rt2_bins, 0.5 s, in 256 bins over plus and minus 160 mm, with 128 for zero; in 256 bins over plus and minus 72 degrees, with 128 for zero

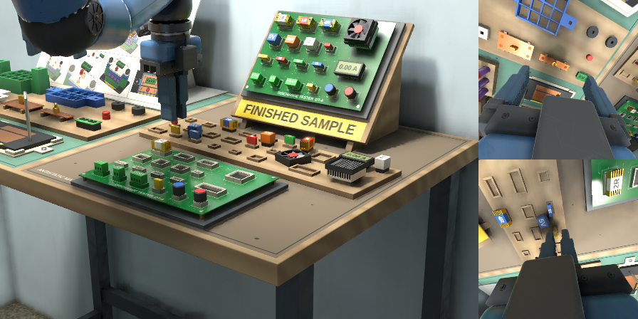R 539 -89 875, 0 0 -100, -99 14 0, 13. L 533 175 956, 9 -1 -100, 14 -99 2, 94. Base. Camera -413 -874 1217, 78 53 -33, 56 -83 -2

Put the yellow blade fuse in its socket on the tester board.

0 134 131 126 128 128 128 220 128 128 128 128 128 128 0 128 128 128
